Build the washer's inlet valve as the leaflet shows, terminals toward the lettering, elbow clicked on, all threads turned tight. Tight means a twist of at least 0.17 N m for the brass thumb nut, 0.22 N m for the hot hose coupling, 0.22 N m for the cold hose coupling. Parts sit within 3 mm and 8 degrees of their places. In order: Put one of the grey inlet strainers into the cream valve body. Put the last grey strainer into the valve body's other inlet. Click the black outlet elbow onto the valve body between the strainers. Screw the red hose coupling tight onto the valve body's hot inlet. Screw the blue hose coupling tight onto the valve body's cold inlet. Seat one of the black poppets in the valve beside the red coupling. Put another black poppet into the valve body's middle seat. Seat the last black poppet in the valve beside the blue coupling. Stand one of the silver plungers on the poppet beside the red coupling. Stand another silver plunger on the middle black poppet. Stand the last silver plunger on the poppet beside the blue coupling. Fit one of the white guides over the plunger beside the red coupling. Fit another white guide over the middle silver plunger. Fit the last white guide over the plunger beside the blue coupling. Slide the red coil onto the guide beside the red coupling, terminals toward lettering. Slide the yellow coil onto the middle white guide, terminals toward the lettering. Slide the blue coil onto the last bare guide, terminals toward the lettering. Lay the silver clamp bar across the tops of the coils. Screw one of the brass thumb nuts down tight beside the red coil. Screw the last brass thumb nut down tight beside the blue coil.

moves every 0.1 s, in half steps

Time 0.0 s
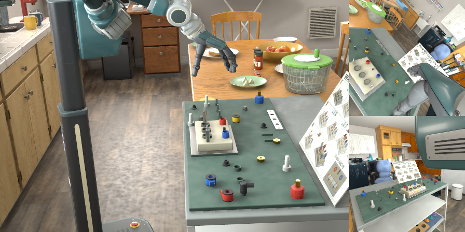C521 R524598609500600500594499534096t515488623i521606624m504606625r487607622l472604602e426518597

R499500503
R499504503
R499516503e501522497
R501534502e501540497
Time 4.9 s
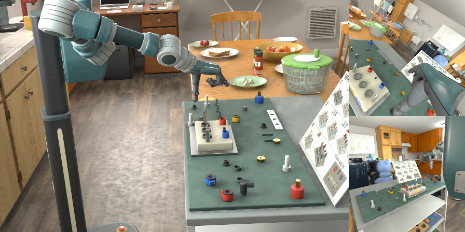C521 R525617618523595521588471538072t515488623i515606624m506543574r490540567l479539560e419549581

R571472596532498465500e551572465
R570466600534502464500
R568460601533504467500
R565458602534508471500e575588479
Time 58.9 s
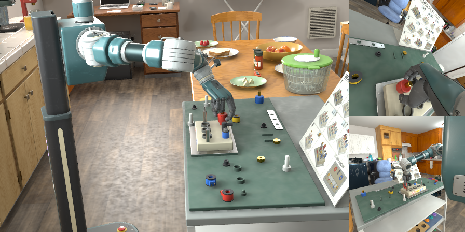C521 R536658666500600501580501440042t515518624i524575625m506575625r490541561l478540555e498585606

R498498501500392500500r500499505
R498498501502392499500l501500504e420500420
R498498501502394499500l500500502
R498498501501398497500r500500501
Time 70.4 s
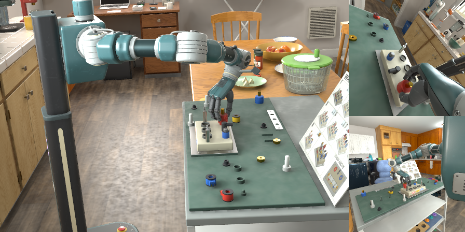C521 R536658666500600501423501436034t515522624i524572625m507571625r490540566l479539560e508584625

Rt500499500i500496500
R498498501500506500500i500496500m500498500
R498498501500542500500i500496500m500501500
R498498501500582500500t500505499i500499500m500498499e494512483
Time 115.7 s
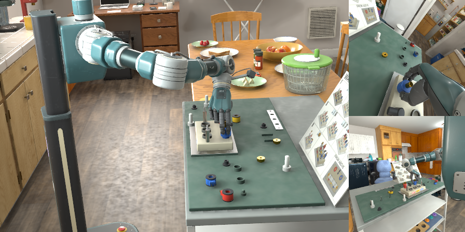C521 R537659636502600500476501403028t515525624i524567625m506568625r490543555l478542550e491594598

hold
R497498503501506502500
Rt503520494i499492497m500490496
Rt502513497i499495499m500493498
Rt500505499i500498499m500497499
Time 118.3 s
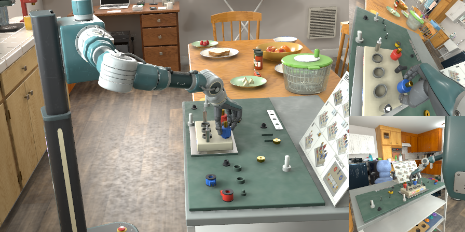C521 R536658636500600501562499579042t515518624i524575626m506575626r490541566l478539560e455586575

R499498503499424498500
R499498503500414500500
R499498503500402500500
R499498503500396500500
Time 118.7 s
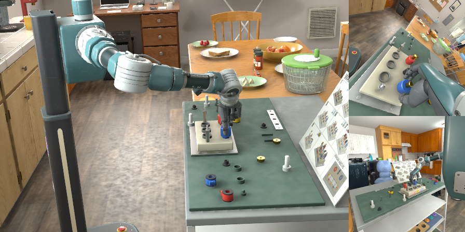C521 R537658636501600500502500600042t515518624i524575626m506575626r490541566l478539560e465589579

R496498501500394500500
R496498501500394500500e585502552
R496500501498392501500
R498498501498392501500
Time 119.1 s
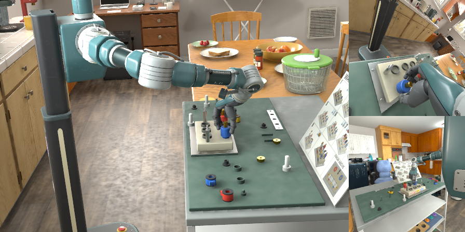C521 R536658636502600502432500574042t515518624i524575626m506575626r490541566l478539560e481590589

R496502499496394501500e568504558
R497498499498394501500
R500496500497394499500
R498500501496394499500
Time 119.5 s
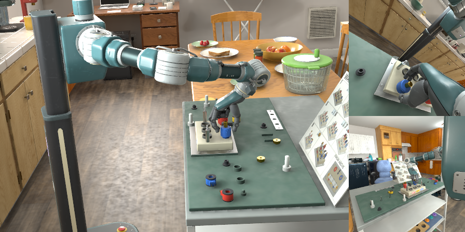C521 R537658637501600503400501507042t515518624i524575626m506575626r490541566l478539560e492591599

R498500501496398499500e526494531
R497500499496432499500
R497498499497472499500
hold
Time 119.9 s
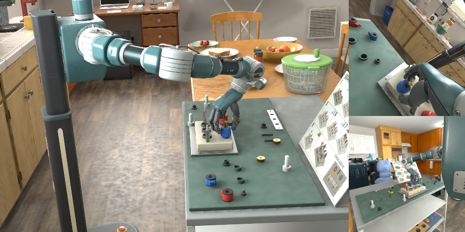C521 R536658636501600502405501467042t515518624i524575626m506575626r490541566l478539560e495590603

hold
hold
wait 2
R499500503
hold
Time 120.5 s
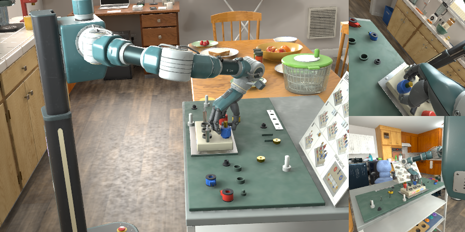C521 R537659636501600501405501468042t515518624i524575626m506575626r490541566l478539560e495590603

R497500503500498500500
hold
hold
Rt500505500i500495500m500494500
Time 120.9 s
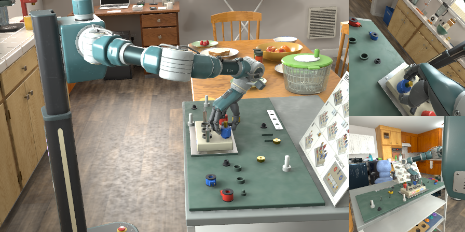C521 R536659637501600501406501467042t515518624i524575626m506575626r490541566l478539560e496590603

R498498501
Rt500505500i500495500m500494500
Rt500505500i500494500m500494500
Ri500494500m500499500
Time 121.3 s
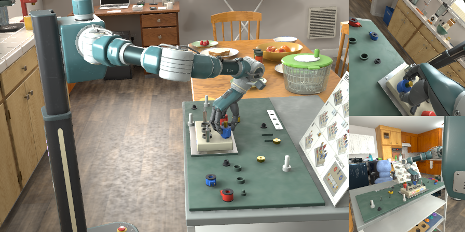C521 R536659637501600501406501467031t515523625i524569626m506569626r490541566l478539560e496590603

R498498501500508500500t501506499i500497499m500496498
R498500501500544500500t502519494i499491497m500490495r500500498l501500498
R498500501500582500500t503532489i498485495m500484493r500500497
R496498501500604500500t504534487i498483495m499483493l501500497e475502471
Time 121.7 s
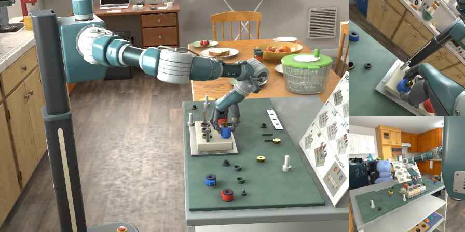C521 R537659637500600501400500505028t514525624i524568625m507568625r490541564l479539558e494591602

R496498499500608500500t504534487i497482495m499482493r500500497
R496498499500608500500r500500497l501500497
R496498499502608499500
R494498502501608497500r500500497l500500498
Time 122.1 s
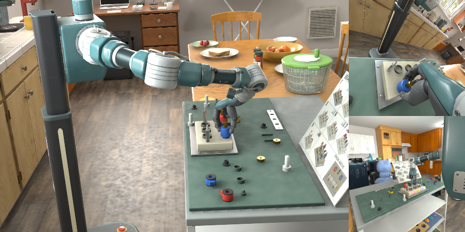C521 R537659636500600501433500574027t514525624i523568625m506568625r490541561l479539555e485591592

R494498502499608498500l500500498
R494498502500608500500
R494498502502608499500i498483494r500501497l500501498
R494498502501606497500
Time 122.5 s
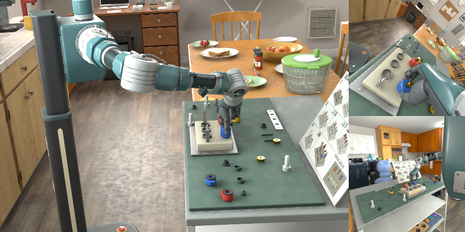C521 R537659636500600500505500600027t514525624i524568625m506567625r490541558l479540553e469589581

R494498502501604497500
R494498502499592498500t506535486r500501499l500501499
R495498504500578500500
R495498504500570500500e468496488
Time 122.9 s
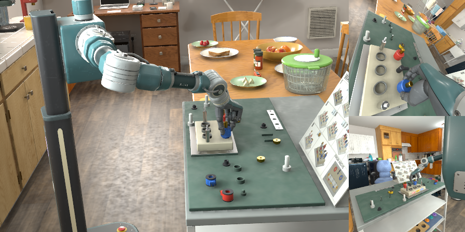C521 R536659636500600501563500578027t514525624i524568625m506568625r490542556l478541551e457587576

R495498504499568498500r499501499l500501499
R495498504499566498500
R496498506499564498500
R496498506500568500500
